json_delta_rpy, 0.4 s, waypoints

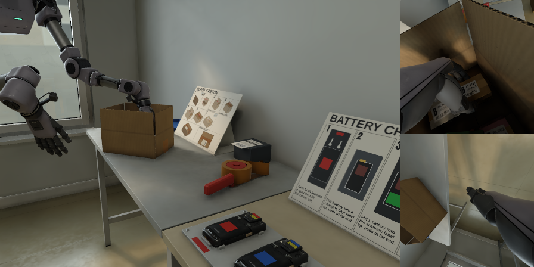R 443 -109 192, -36 92 -14, 13 -10 -99, 30, tips 56 104 74, 30 143 97, 5 154 102, -20 144 97, -44 122 85. L 573 225 73, -24 -23 -94, -97 1 25, 53, tips 14 -13 124, 24 -81 125, 5 -81 125, -12 -42 56, -28 -39 51. Base. Camera 1283 -845 434, -36 89 -26, 93 38 1

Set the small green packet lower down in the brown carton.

{"right": {"thumb": {"thumb_x": 0.7, "thumb_y": 0.5, "thumb_z": 0.1}, "index": {"index_x": 0.0, "index_y": 0.0, "index_z": -0.1}, "middle": {"middle_x": 0.0, "middle_y": 0.0, "middle_z": -0.1}, "little": {"little_x": -0.2, "little_y": -0.1, "little_z": -0.1}}, "left": {"position": {"x": 0.2, "y": 0.3, "z": 0.6}, "grip": 0.70, "thumb": {"thumb_x": 0.2, "thumb_y": 6.8, "thumb_z": 0.0}, "index": {"index_x": 1.0, "index_y": -7.0, "index_z": 0.0}, "middle": {"middle_x": 0.0, "middle_y": -6.4, "middle_z": 0.0}, "ring": {"ring_x": 0.1, "ring_y": 1.9, "ring_z": 8.5}, "little": {"little_x": 0.2, "little_y": 1.9, "little_z": 7.0}}, "base": {"forward": 0.1, "left": 0.0, "turn_left": 0.0}}
